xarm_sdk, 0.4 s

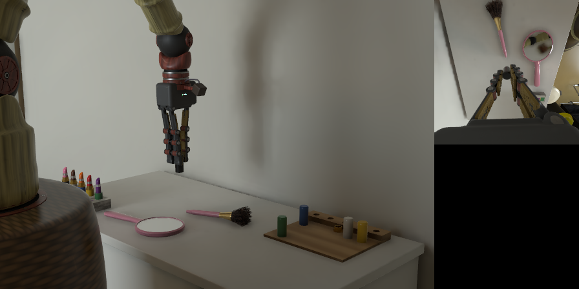R 612 242 146, 1 -2 -100, -100 -9 -1, 19. Base. Camera -308 -874 477, 67 71 -21, 73 -69 -1
arm.set_servo_cartesian([612.0, 241.7, 145.5, -179.6, -1.1, -85.1])
arm.set_gripper_position(120)
base.move(0.0, 0.0, 0.0)

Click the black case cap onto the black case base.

arm.set_servo_cartesian([566.0, 359.8, 145.2, -179.5, -0.4, -83.2])
arm.set_gripper_position(0)
base.move(-0.1, 0.1, 0.0)
